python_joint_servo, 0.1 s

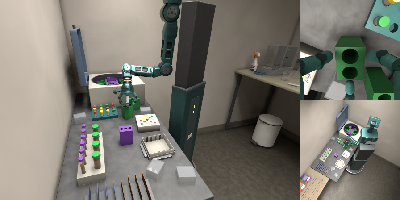R joints -53 -5 102 40 -94 95, 187 260 97, 0 0 -100, 79 -62 0, 68, tips 0 -42 152, 37 21 153, -37 21 153. Torso joints 820. Base. Camera -615 887 610, 62 -66 -42, -72 -70 3
arm.servo_j([-0.924, -0.085, 1.775, 0.705, -1.647, 1.661])
arm.gripper.move(0.068)
arm.move_thumb(0.000, -0.042, 0.152)
arm.move_index(0.037, 0.021, 0.153)
arm.move_middle(-0.037, 0.021, 0.153)
torso.move(0.820)
base.move(0.000, 0.000, 0.000)

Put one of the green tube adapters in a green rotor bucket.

arm.servo_j([-0.923, -0.086, 1.766, 0.705, -1.640, 1.654])
arm.gripper.move(0.059)
arm.move_thumb(0.000, -0.039, 0.152)
arm.move_index(0.032, 0.018, 0.153)
arm.move_middle(-0.033, 0.018, 0.153)
